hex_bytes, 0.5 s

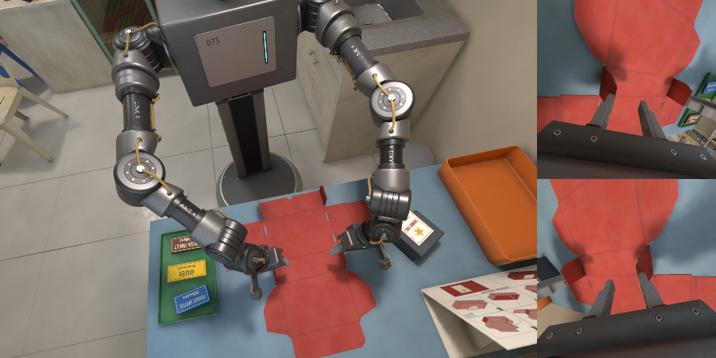R -20 862 178, 42 90 8, -88 43 -19, 43. L 174 861 219, -42 90 -10, -89 -43 -18, 43. Base. Camera 1717, -5 87 49, 100 6 0

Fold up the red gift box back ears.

7FE6DDA3980080080097D7FC91CA40800800800979805800800
